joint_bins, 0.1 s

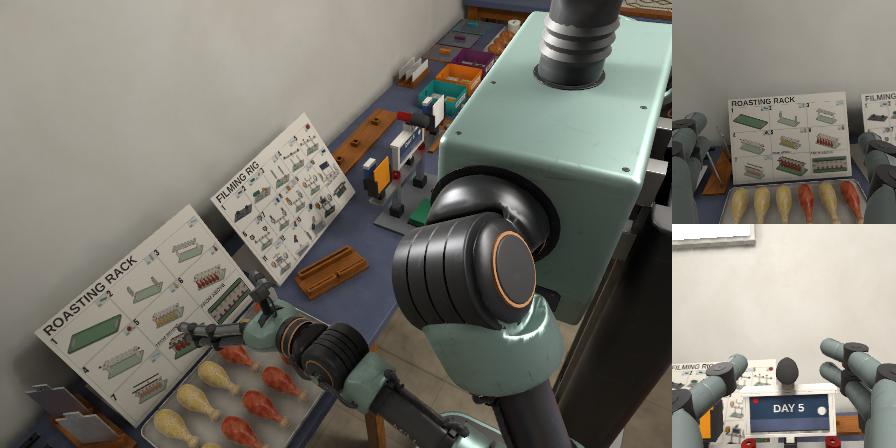R joints -53 48 94 -129 -69 -95, 326 -488 328, 94 -4 33, -4 -100 1, 63, tips 0 -41 145, 12 39 147, -12 39 147. L joints -36 10 139 0 -23 92, 451 237 384, 98 -7 -18, -10 -99 -11, 126, tips 0 75 145, 12 -74 147, -12 -74 147. Torso joints 930. Base. Camera -6 509 1000, 43 -57 -69, -85 -51 -11

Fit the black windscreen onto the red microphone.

124 130 130 130 125 126 134 128 128 128 128 128 128 128 128 128 128 128 128 128 128 128 255 128 128 128 128 128 128 128 128 128 128 128 128 128
